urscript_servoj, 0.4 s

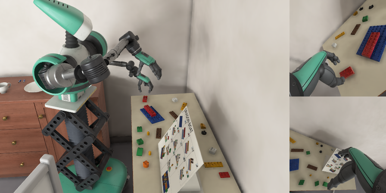R joints 114 22 -88 111 -106 92 -91, 429 41 1137, 0 0 -100, 100 0 0, 96, tips 15 -12 123, 21 106 124, 4 106 125, -13 107 122, -28 104 102. L joints -47 36 35 123 45 -48 6, 297 453 804, 0 0 -100, -99 -15 0, 50, tips 15 -14 124, 24 -79 126, 6 -79 125, -10 -41 66, -21 -39 60. Torso joints 290. Base. Camera 719 -1123 1700, -23 84 -50, 97 25 -2
servoj([1.9978, 0.3778, -1.5281, 1.9384, -1.8537, 1.6084, -1.5941]) # right
rq_move(0) # right
set_thumb([0.015, -0.012, 0.123]) # right
set_index([0.021, 0.106, 0.124]) # right
set_middle([0.004, 0.106, 0.125]) # right
set_ring([-0.013, 0.107, 0.122]) # right
set_little([-0.028, 0.104, 0.102]) # right
servoj([-0.8286, 0.6314, 0.6083, 2.1396, 0.7857, -0.8291, 0.1085]) # left
rq_move(123) # left
set_thumb([0.015, -0.014, 0.124]) # left
set_index([0.024, -0.079, 0.126]) # left
set_middle([0.006, -0.079, 0.125]) # left
set_ring([-0.010, -0.041, 0.066]) # left
set_little([-0.021, -0.039, 0.060]) # left
set_torso([0.290])
set_base([0.000, 0.000, 0.0000])

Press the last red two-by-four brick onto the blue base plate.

servoj([-0.7929, 0.6294, 0.5246, 2.0536, 0.7647, -0.7502, 0.0699]) # left
set_thumb([0.015, -0.015, 0.124]) # left
set_little([-0.021, -0.039, 0.059]) # left
set_base([0.000, 0.000, -0.0001])
